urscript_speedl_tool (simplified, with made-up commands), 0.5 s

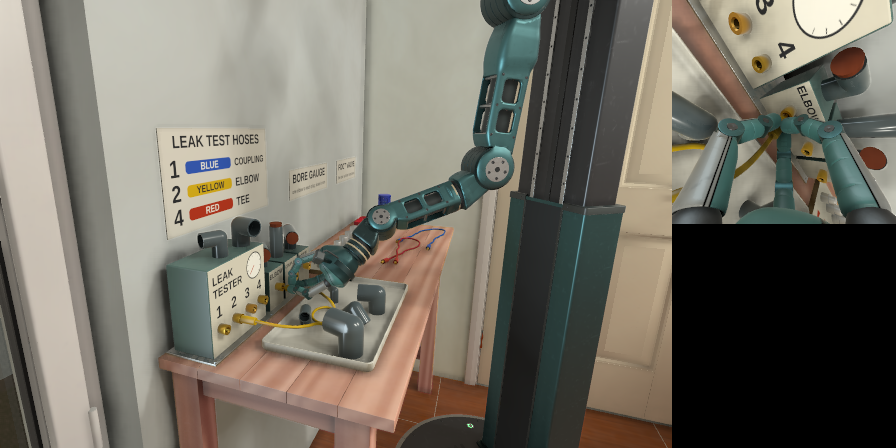R -94 343 821, -85 48 23, -1 -44 90, 5, tips 0 -13 151, 4 2 147, -13 8 150. Base. Camera 1211, 0 24 97, 100 -1 0

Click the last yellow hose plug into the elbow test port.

speedl(in_tool([0.004, 0.003, 0.013, 0.00, 0.03, -0.01]), a=5)
rq_move(255)
set_thumb([0.000, 0.015, -0.009])
set_index([-0.017, -0.009, -0.011])
set_middle([0.019, -0.009, -0.014])
set_base([0.000, 0.000, 0.000])
